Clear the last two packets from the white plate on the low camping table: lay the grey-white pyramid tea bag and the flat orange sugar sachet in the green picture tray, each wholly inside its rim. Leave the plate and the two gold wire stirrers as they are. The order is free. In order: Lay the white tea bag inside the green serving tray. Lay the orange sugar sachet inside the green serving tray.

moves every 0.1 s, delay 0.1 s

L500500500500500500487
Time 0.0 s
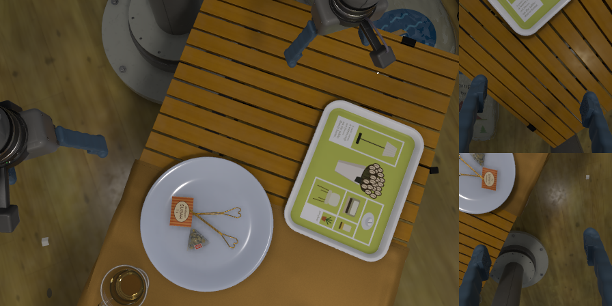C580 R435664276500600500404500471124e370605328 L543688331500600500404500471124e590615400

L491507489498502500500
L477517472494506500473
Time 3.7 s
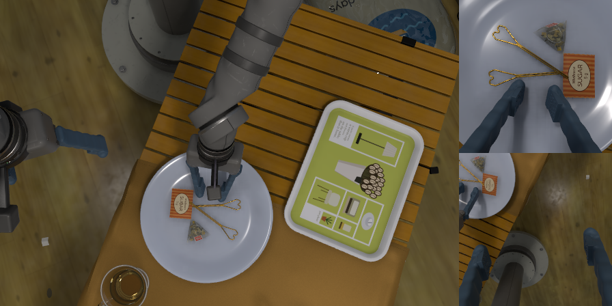C580 R435664276500600500404500471124e370605328 L490735271492591459402500519030e528633363

L500501516
L500501512
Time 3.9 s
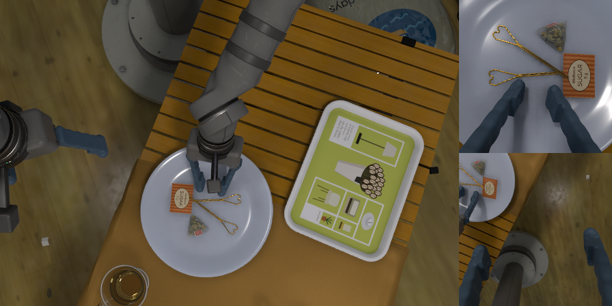C580 R435664276500600500404500471124e370605328 L490735274492591459402500519030e530634365

L500501508
L499494503499500500500
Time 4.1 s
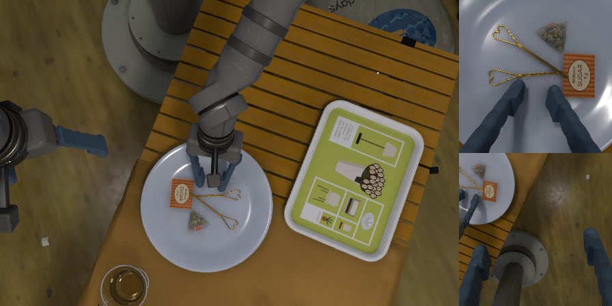C580 R435664276500600500404500471124e370605328 L490735276492591459402500519030e531635366

L498483498497500500507
L493475487492499502500
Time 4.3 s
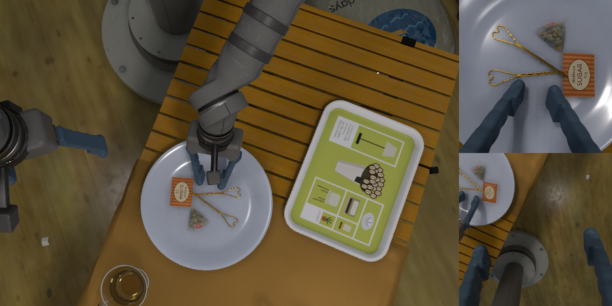C580 R435664276500600500404500471124e370605328 L490734276492591458402500519030e533635367

L486473474485499503512
L481475464480499504500
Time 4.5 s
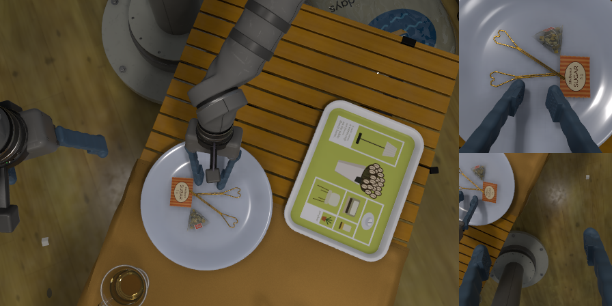C580 R435664276500600500404500471124e370605328 L489730274491588454402500519041e534636368

L477476458477499504500
L480481466480499504500
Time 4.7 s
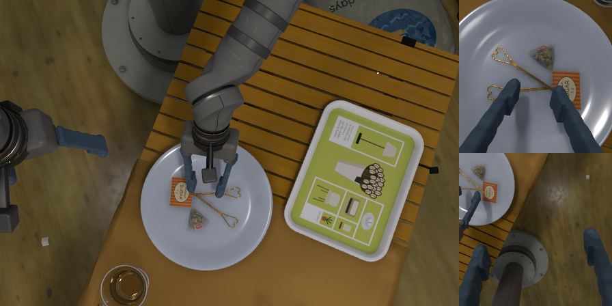C580 R435664276500600500404500471124e370605328 L486726268490583445402500518042e532636368

L487488479
hold
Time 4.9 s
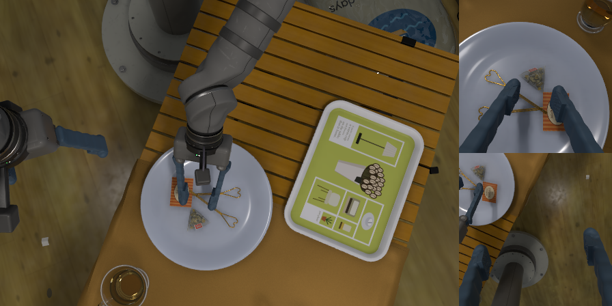C580 R435664276500600500404500471124e370605328 L483723262489576436401500517042e529636368

L498498497497500500500
L499499499
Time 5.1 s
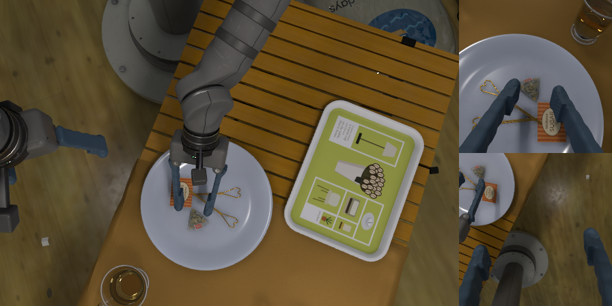C580 R435664276500600500404500471124e370605328 L482722261488574434401500517042e528637368

hold
hold
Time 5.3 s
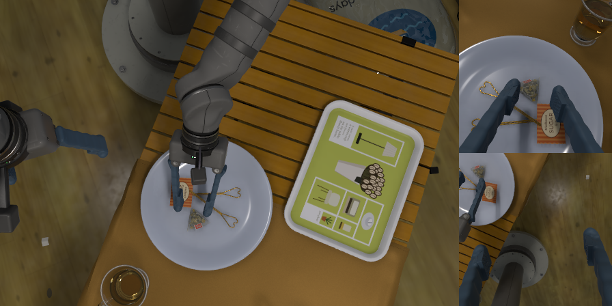C580 R435664276500600500404500471124e370605328 L482722261488573433401500517042e528637368

L499505497
L498515493499499500500
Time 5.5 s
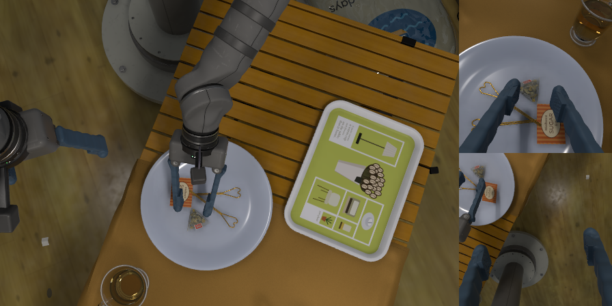C580 R435664276500600500404500471124e370605328 L482722261488573433401500517042e528637368

L497522489
L497526489498498501500
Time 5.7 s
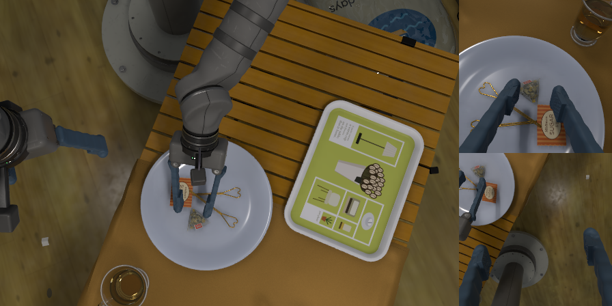C580 R435664276500600500404500471124e370605328 L481725260489573433401500517042e523636366

L497524491
L498520495
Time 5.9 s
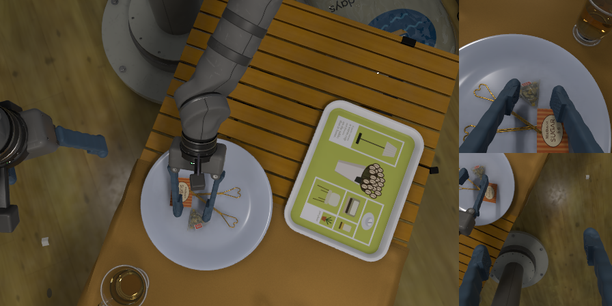C580 R435664276500600500404500471124e370605328 L481729258489572432401500516042e517634363

L498514498
hold
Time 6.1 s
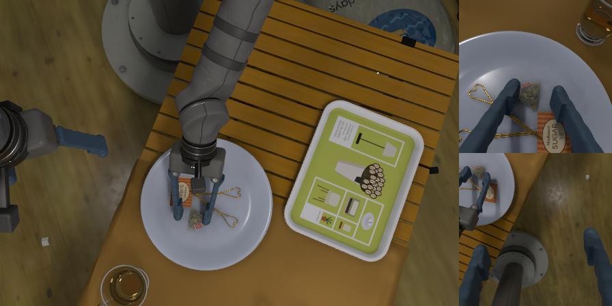C580 R435664276500600500404500471124e370605328 L481732257489572431401500515042e511631361

hold
L500501501500500499466
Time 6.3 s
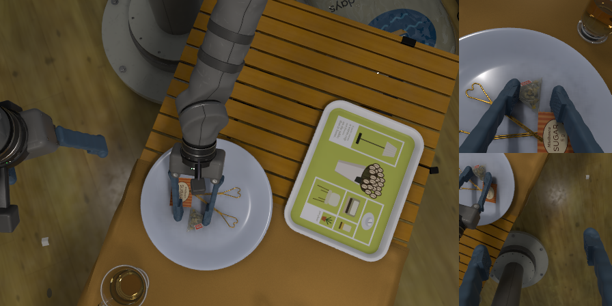C580 R435664276500600500404500471124e370605328 L480733257489572431401500515042e509631360

hold
hold
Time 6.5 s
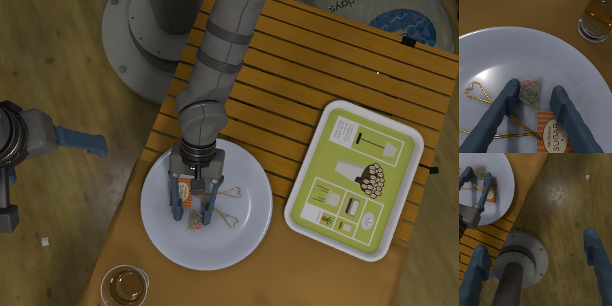C580 R435664276500600500404500471124e370605328 L480733257489572431401500515042e509631360

hold
hold
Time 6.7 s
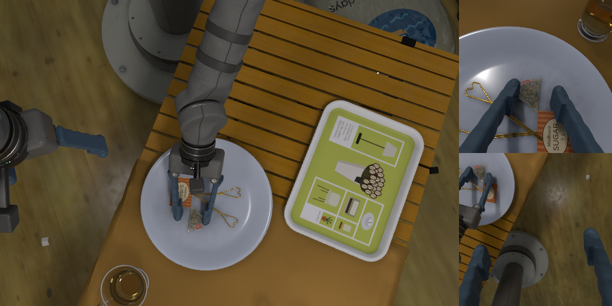C580 R435664276500600500404500471124e370605328 L480733257489572431401500516037e509631360

hold
hold
